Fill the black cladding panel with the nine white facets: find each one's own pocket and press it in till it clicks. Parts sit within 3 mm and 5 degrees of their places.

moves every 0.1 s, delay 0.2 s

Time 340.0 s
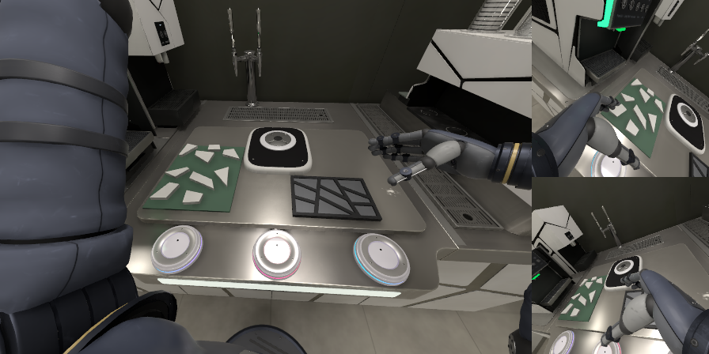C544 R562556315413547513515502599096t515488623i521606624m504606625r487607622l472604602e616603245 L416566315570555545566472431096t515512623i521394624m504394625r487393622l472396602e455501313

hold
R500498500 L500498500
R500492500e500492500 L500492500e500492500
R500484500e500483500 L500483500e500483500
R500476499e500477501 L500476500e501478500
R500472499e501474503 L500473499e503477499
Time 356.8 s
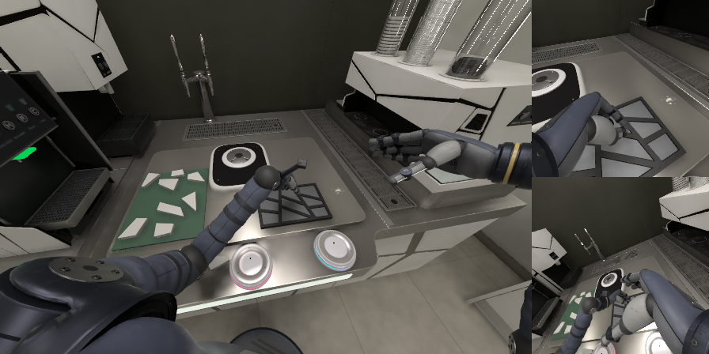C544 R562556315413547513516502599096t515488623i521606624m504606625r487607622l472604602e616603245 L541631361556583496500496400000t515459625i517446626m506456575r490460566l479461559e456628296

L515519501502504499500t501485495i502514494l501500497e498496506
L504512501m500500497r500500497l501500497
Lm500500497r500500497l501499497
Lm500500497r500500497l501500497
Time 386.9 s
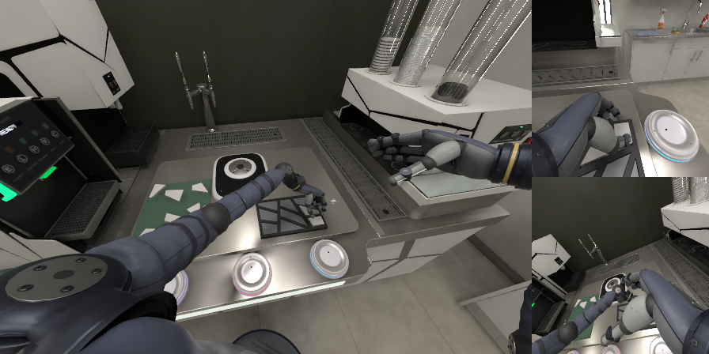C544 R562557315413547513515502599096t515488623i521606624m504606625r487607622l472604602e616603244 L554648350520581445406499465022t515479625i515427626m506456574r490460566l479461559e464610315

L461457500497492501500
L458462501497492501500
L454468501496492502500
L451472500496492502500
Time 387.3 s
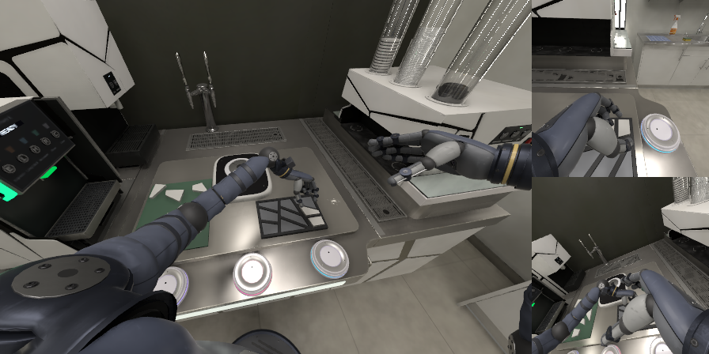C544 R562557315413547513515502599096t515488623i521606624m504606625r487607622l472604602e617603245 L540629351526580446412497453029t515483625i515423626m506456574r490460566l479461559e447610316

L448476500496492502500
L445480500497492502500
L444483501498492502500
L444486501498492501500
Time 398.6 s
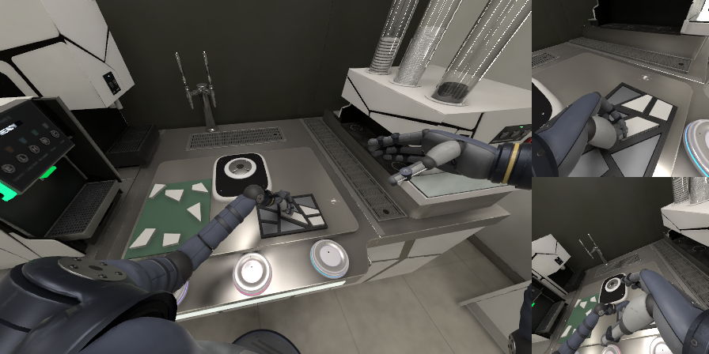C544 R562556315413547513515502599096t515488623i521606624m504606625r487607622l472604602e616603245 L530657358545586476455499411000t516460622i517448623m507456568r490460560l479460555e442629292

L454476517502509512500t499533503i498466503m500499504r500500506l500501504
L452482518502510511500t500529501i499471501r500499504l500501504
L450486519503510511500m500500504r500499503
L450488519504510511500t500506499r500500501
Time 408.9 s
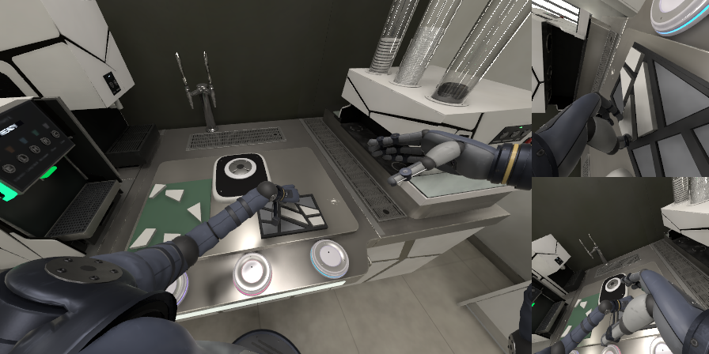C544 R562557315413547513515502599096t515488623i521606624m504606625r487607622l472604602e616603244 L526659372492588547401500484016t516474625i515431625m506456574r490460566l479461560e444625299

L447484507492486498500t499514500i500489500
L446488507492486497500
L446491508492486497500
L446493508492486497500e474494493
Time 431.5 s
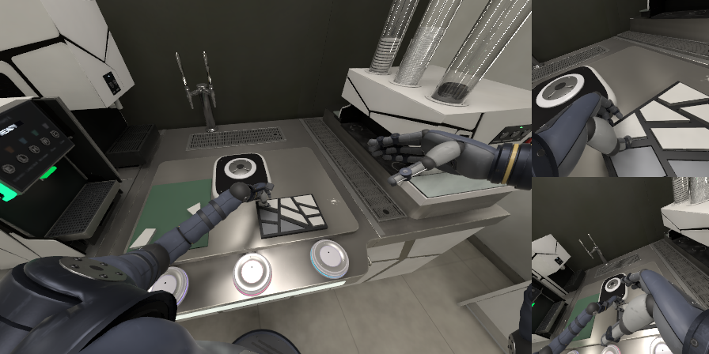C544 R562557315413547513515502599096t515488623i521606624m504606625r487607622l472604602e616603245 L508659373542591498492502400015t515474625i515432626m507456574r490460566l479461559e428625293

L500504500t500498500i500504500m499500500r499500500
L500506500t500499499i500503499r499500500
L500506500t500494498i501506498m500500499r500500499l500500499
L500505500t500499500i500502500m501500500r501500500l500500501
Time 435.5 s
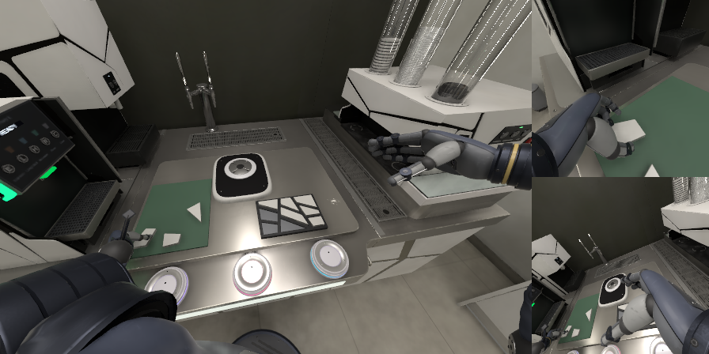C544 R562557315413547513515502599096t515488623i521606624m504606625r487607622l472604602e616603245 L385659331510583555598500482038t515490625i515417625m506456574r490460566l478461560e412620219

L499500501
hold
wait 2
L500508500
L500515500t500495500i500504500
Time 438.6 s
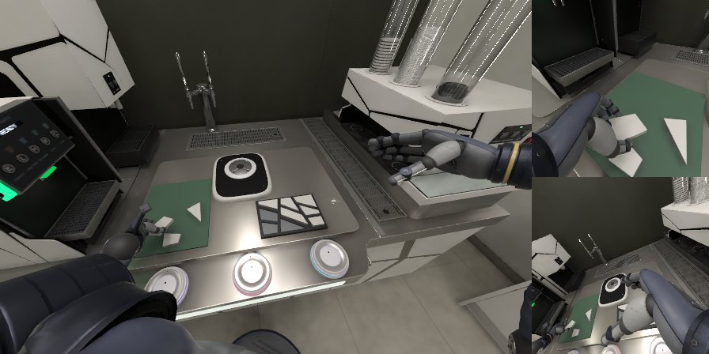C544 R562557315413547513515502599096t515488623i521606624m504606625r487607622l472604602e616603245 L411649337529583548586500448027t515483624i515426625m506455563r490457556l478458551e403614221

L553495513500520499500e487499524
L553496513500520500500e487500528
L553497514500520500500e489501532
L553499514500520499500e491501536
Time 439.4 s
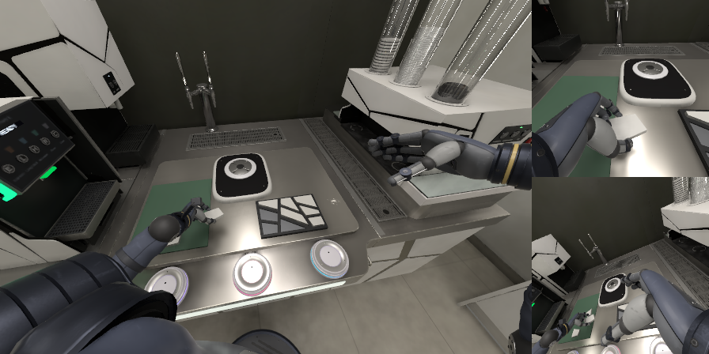C544 R562556315413547513516502599096t515488623i521606624m504606625r487607622l472604602e616603245 L457648347550583524543500410028t515483624i515426625m506455563r490457556l478458551e395615248

L554503514500520499500e508504546
L553504514500520500500e513505546
L553506514500519500500e518505545
L553509514500519499500
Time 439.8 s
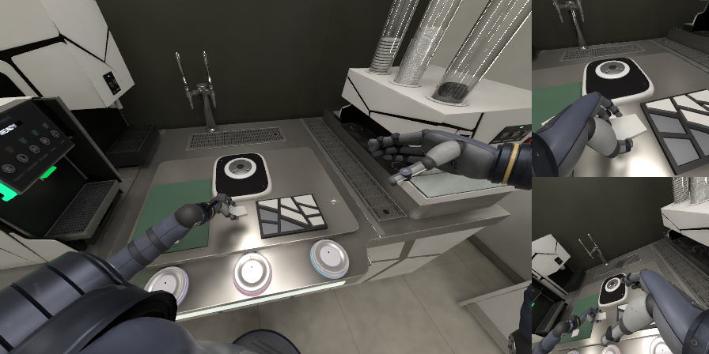C544 R562557315413547513516502599096t515488623i521606624m504606625r487607622l472604602e616603245 L480649352555583508514500401028t515483624i515426625m506455563r490457556l478458551e399617267

L552512514500520499500
L549515513501519499500
L535517510501515500500
L519515506500511500500
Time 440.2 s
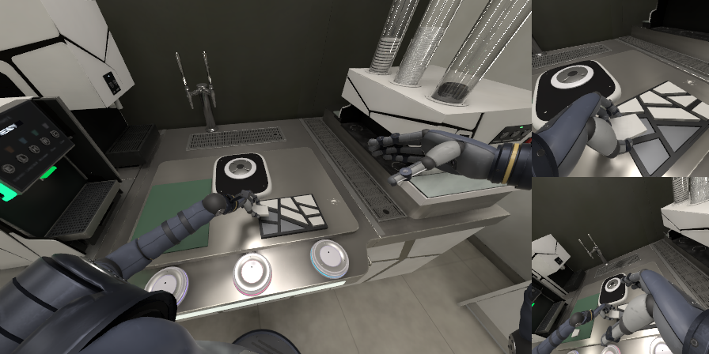C544 R562557315413547513516502599096t515488623i521606624m504606625r487607622l472604602e616603245 L502654357555583492486500401028t515483624i515426625m506455563r490457556l478458551e409619284

L507509502500506499500
hold
hold
hold
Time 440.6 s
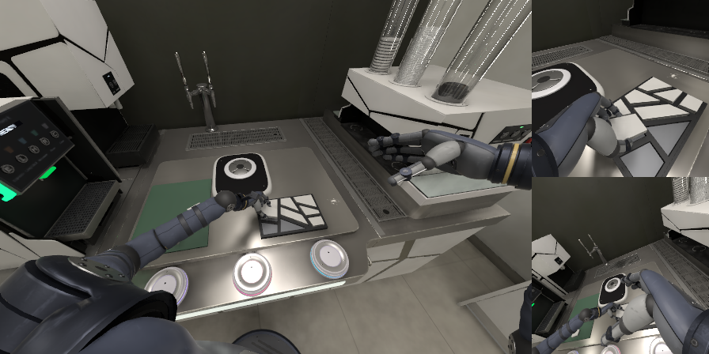C544 R562557315413547513516502599096t515488623i521606624m504606625r487607622l472604602e616603245 L507659358554583486475500403028t515483624i515426625m506455563r490457556l478458551e413619289

hold
hold
L501500500
L502500499
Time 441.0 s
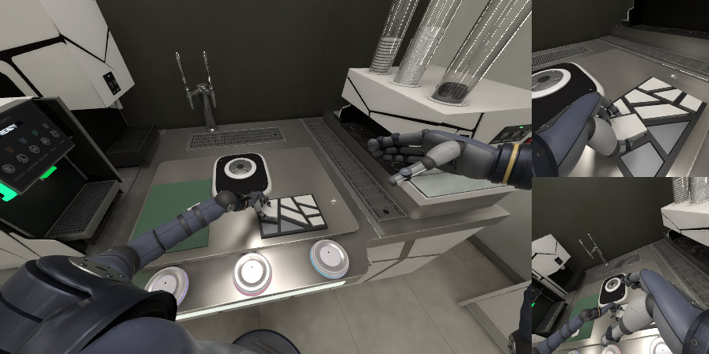C544 R562557315413547513515502599096t515488623i521606624m504606625r487607622l472604602e616603245 L507659358555583487476500403028t515483624i515426625m506455563r490457556l478458551e412619289

hold
hold
hold
L499504500
L499508501500501500500
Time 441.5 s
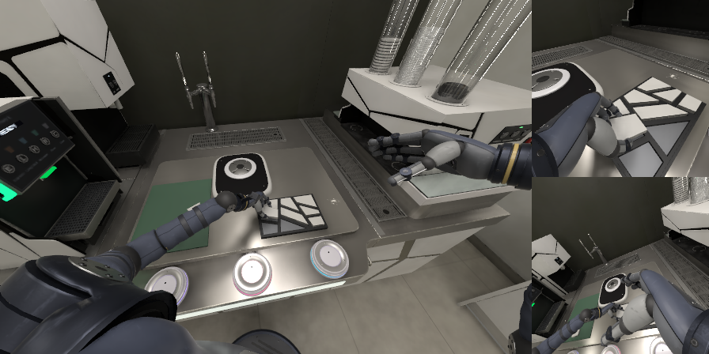C544 R562557315413547513515502599096t515488623i521606624m504606625r487607622l472604602e616603245 L507659358555583487476500403028t515483624i515426625m506455563r490457556l478458551e413619289

L499509500500501499500
L499507501
L500505500
L500503500t501489499i501510499
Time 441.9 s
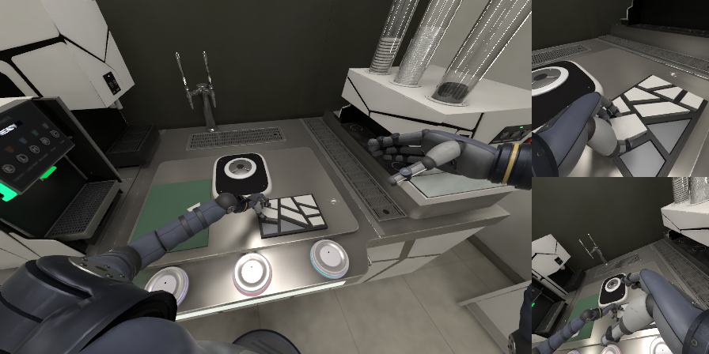C544 R562557315413547513515502599096t515488623i521606624m504606625r487607622l472604602e616603245 L507662358555582486475500403028t515483624i515426625m506455563r490457556l478458551e413619288

L500502500t500496500i500503500
L500502500t500501500i500499500
L500501499t500502500i500498500
L500501498t500503500i501498500
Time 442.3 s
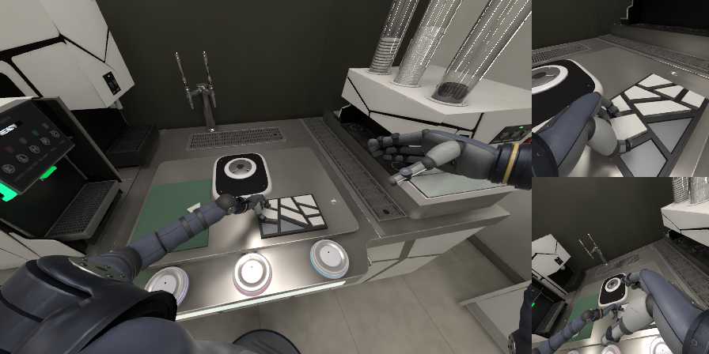C544 R562557315413547513515502599096t515488623i521606624m504606625r487607622l472604602e616603245 L507663358555582486475501403029t515484625i514425626m506455563r490457556l478458551e413620288

Li500499500
L500500499t499503500
L499494499
L499488500t499495500i500505500m500501512r500503510l501503509
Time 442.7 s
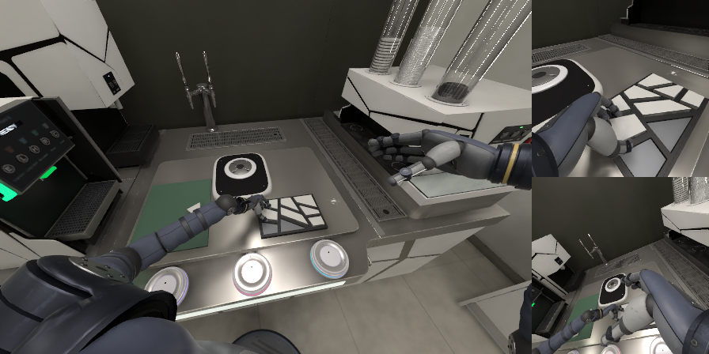C544 R562557315413547513515502599096t515488623i521606624m504606625r487607622l472604602e616603245 L507663358555582486475500403032t516485625i515423626m506455563r490457556l478458551e413620288

L500488502t500487500i501501500
L500493502
L500499501t500492500i500502500
L500502501t500499499i500509499m500500499l500499500
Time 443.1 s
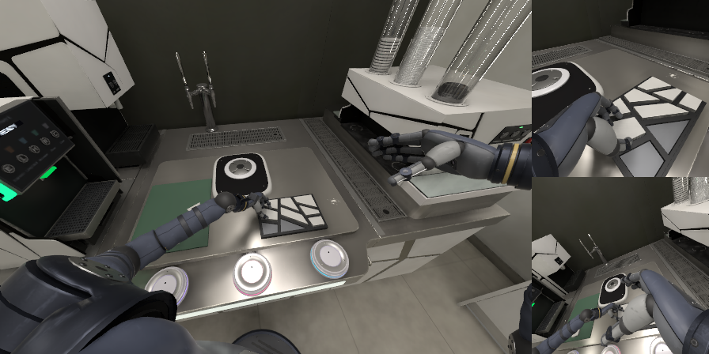C544 R562557315413547513515502599096t515488623i521606624m504606625r487607622l472604602e616603245 L507659358555582486475501403021t515476625i515424626m506456574r490460565l479461559e413619289

L500504500t500498500i500504500m499500500
L500505500t500496500i500505500
L500506499t500497500i500504500m500500501
L500506500t500497500i500505500
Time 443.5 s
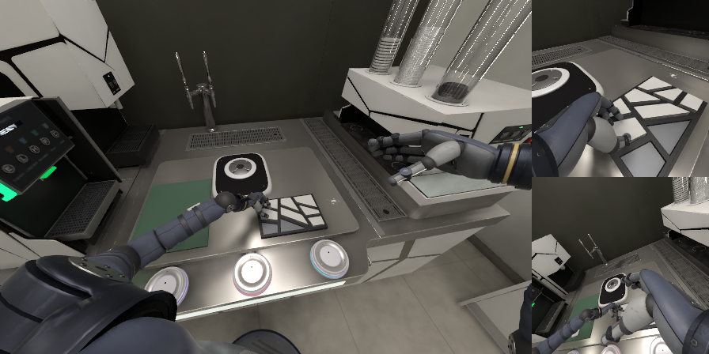C544 R562557315413547513515502599096t515488623i521606624m504606625r487607622l472604602e616603245 L507661359555582486475501403015t515473625i515430626m506456574r490460566l478461559e413619289

Lt500499500i500502500
Lt499494498i500506498m500500499r500500499l500500499
Lt499489497i501511497m500500497r500500497l500500497
Lt500487496i502513496l501500497
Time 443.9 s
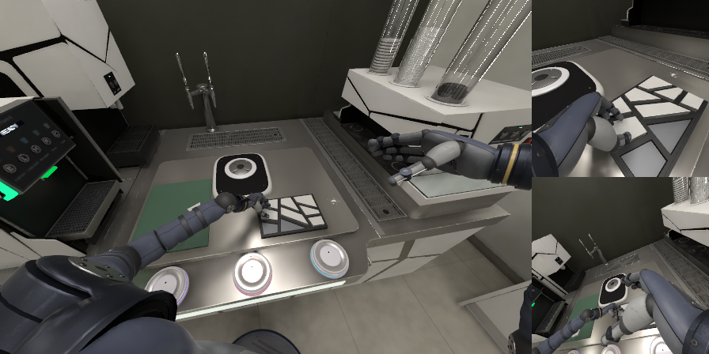C544 R562557315413547513515501599096t515488623i521606624m504606625r487607622l472604602e617603245 L507661359555582486475501403013t517472625i515432626m506456574r490460566l478460559e413619289

L500501498m500500497r500500497
L498487497499502500500t499495499m500500497r500500497l501499498
L497470496498505500500t499499500l500500498
L491455497498507500500t499508503i499497501m500500499r500500499l500500499
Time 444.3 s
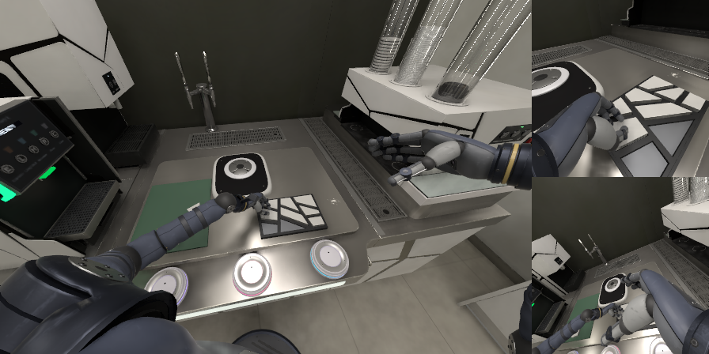C544 R562557315413547513515502599096t515488623i521606624m504606625r487607622l472604602e616603244 L506660358555582485474500403000t517460621i517439623m506456570r490460562l479460556e412618289

L485449497497507500500t499524504i498479504m500500502r500500502l500500502
L478449495495506500500t499533503i498469503r500500504l500500503
L472452493495506500500t499527501i499476501m500500502r500500504l500500503
L465458491495507500500m500500503
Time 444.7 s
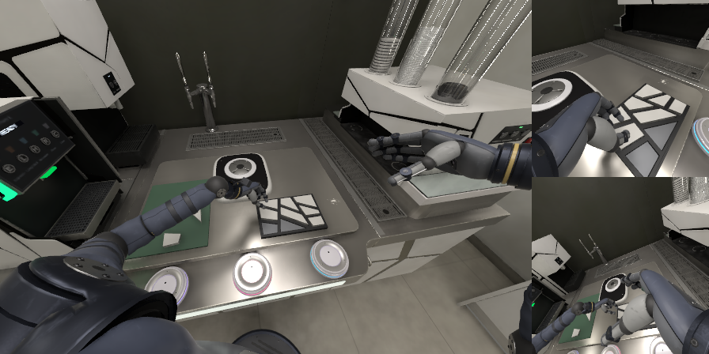C544 R562557315413547513515502599096t515488623i521606624m504606625r487607622l472604602e616603245 L500640357553581477465496406025t515480625i515424626m506456571r490460563l479460557e403607295

L459463489495507499500t500506499m500500503r500500502l500500501
L454469487496508499500
L452475486497508499500l500501501
L454482487497508498500
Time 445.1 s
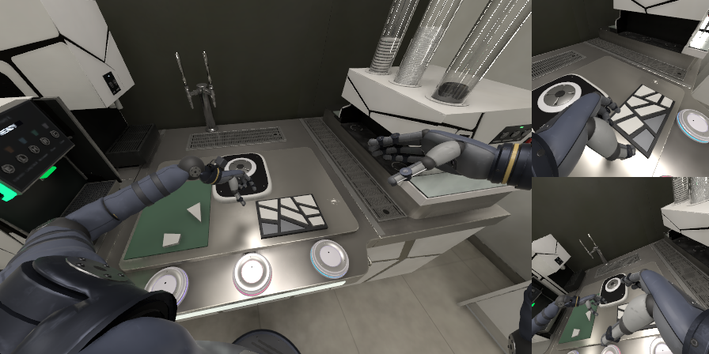C544 R562557315413547513515502599096t515488623i521606624m504606625r487607622l472604602e616603245 L484624352551579467456491410046t515495624i515411626m506456574r490460566l478460559e389589292

L459488489498508498500e482474480
L459492489499509499500e490500477
L453496487499511499500
L447500485499513498500
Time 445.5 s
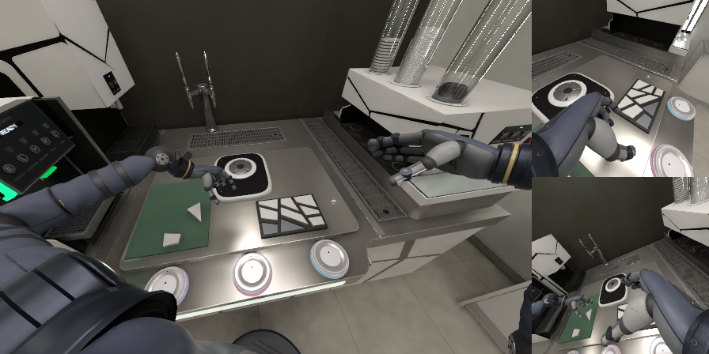C544 R562557315413547513515502599096t515488623i521606624m504606625r487607622l472604602e616603245 L465618347548578459446490416047t515496624i515411626m506456574r490460566l478461559e380578283

L445506485500515498500
L446512485502516499500
L448517486502517499500
L451523486502518499500e500502497
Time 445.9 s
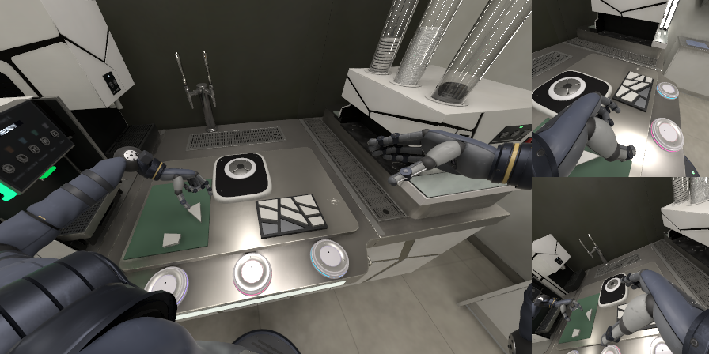C544 R562556315413547513515502599096t515488623i521606624m504606625r487607622l472604602e617603245 L443620340541577452430492429047t515496624i515411626m506456574r490460566l478461559e380587273

L455530487503519499500e500499502
L459537488504520499500
L464542490504520499500
L471546491504519500500
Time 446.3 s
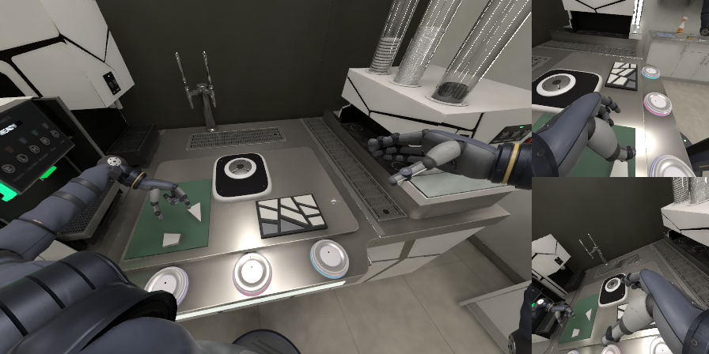C544 R562556315413547513516502599096t515488623i521606624m504606625r487607622l472604602e616603245 L423632335529579446414497450047t515496624i515411626m506456574r490460566l478461559e381588273

L480551493504519500500
L488549496504517500500
L495536498503513500500
L499522499502509501500
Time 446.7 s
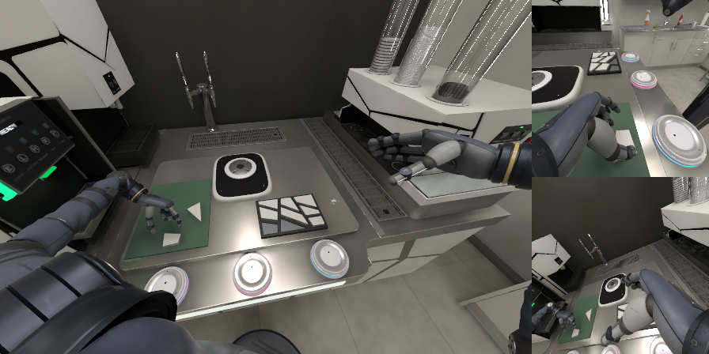C544 R562556315413547513516502599096t515488623i521606624m504606625r487607622l472604602e617603245 L414652332515582444403500475047t515496624i515411626m506456574r490460566l478461559e386594280

L500510500
L500502500
hold
hold
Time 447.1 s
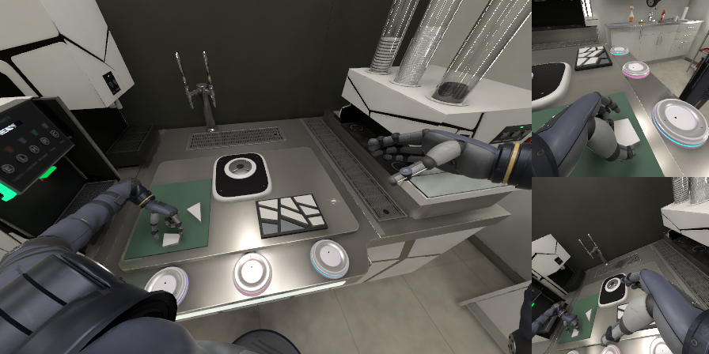C544 R562556315413547513516502599096t515488623i521606624m504606625r487607622l472604602e616603245 L413658332510583445402500483047t515496624i515411626m506456574r490460566l478461559e388597283

hold
hold
L499500500
hold
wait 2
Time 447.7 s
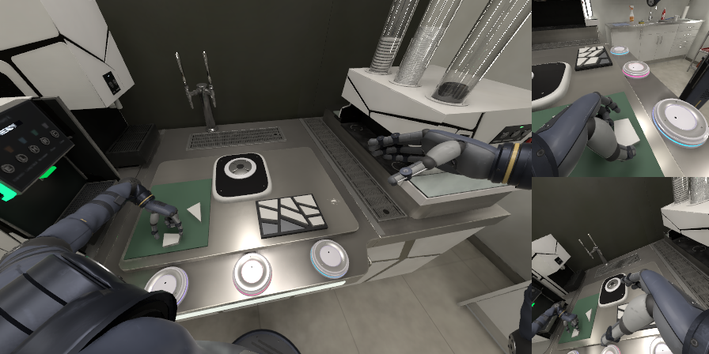C544 R562556315413547513515502599096t515488623i521606624m504606625r487607622l472604602e616603245 L413658332510583445402500482047t515496624i515411626m506456574r490460566l478461559e388597283

L501507500
L501514500t500495500i500502500
L501516500t500494500i500503500
L500512500i500503500
L500507500t500495500i500503500
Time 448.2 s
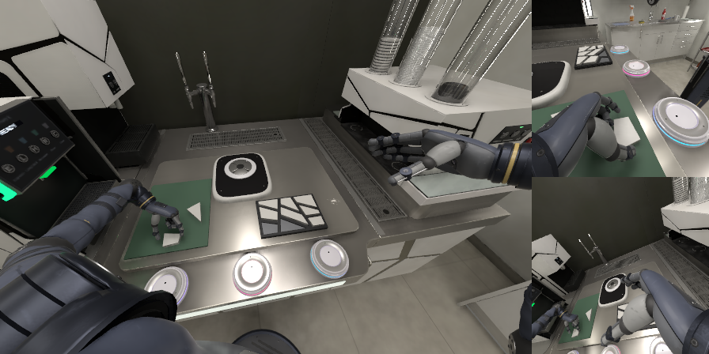C544 R562556315413547513515502599096t515488623i521606624m504606625r487607622l472604602e616603245 L413662332510583445402500482044t515493624i515412626m506456574r490460566l478461559e390599284

L500504499t500500501i500504500
Lt500501500
Lt500501500i500499500
L500500500t500495500i500503500m500500499r500500499
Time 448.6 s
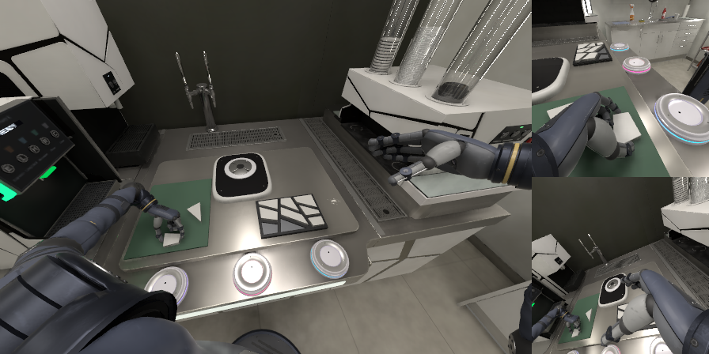C544 R562556315413547513515502599096t515488623i521606624m504606625r487607622l472604602e616603245 L413665332510583445402500482039t515490625i515416626m506456574r490460566l478461559e391600284

Lt501489499i501509499m500500497r500500497l501499498
L500497500t501486499i501512499
L500492500m500500497r500500497l501499497
L500486500t500486499i501514499m500500497r500500497
L500484499m500500497r500500497l500500498
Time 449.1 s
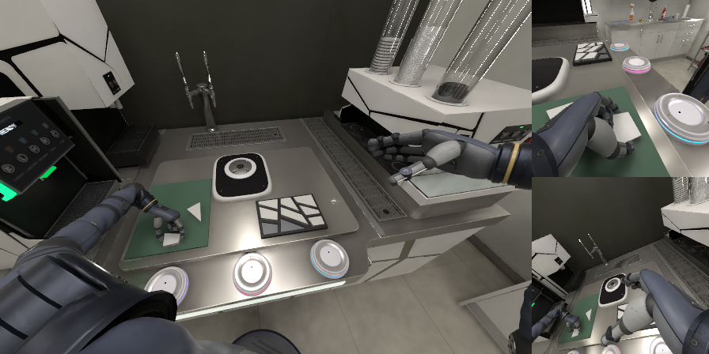C544 R562556315413547513515502599096t515488623i521606624m504606625r487607622l472604602e616603245 L413664332510583445402500482036t515488624i515417625m506456571r490460564l479460558e391600284

L500488500m500500497r500500497l500500498
L500495500m500500497r500500497l500500498
hold
Li501513499m500500497r500499498l500499498
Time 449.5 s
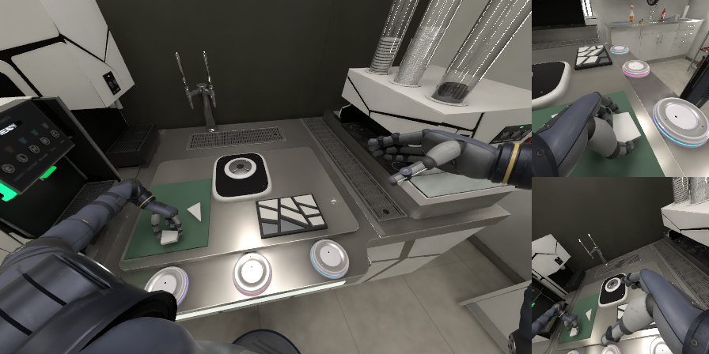C544 R562556315413547513515502599096t515488623i521606624m504606625r487607622l472604602e616603245 L413659332510583445402500482036t515488625i515418625m506456568r490460560l479460555e389597283

L502498500
L509489501
L519480502500501500500t502486499m500499498r500499498l500499498
L534479504500502500500
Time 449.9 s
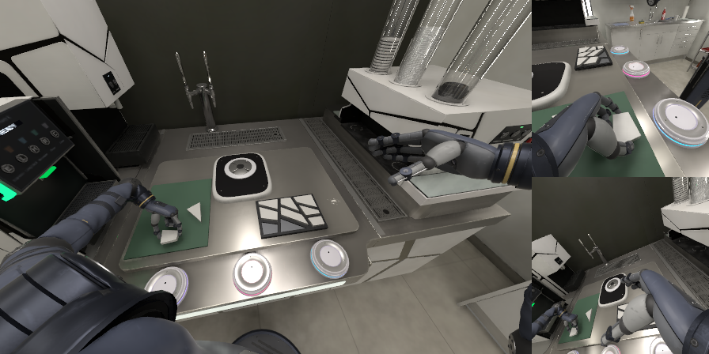C544 R562556315413547513515502599096t515488623i521606624m504606625r487607622l472604602e616603245 L414658332510583445402500482036t515488625i515418625m506456564r490459558l478459553e388597283

L546482505e503501505
L552487507500501500500t501486498r499498499
L553491507500501500500
L553494507500502499500
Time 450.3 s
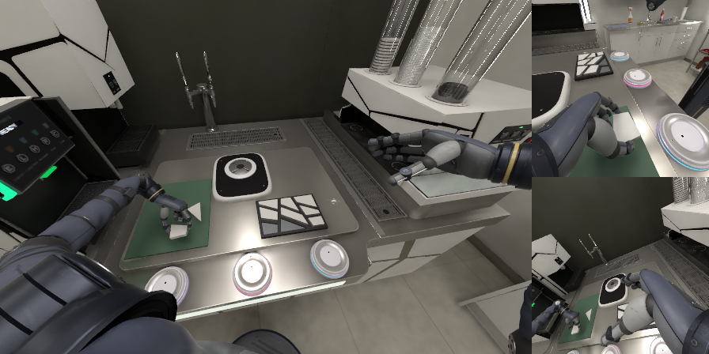C544 R562557315413547513515502599096t515488623i521606624m504606625r487607622l472604602e616603245 L429650334508583445401499484036t516488625i515418625m506455563r490459556l478458551e389597285

L552495507
L553496507500501500500
L553498506500501500500
L554500507501501500500
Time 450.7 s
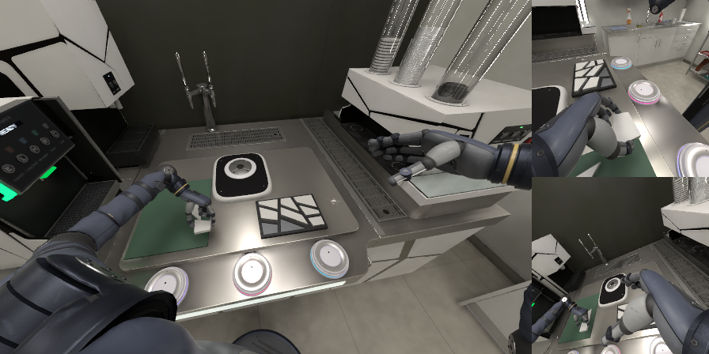C544 R562557315413547513516502599096t515488623i521606624m504606625r487607622l472604602e616603245 L452648336507583444401500487036t516488624i515417625m506455563r490457556l478458551e398604291

L553501507501501500500
L553502507500502500500
L553504507
L553507506501501500500
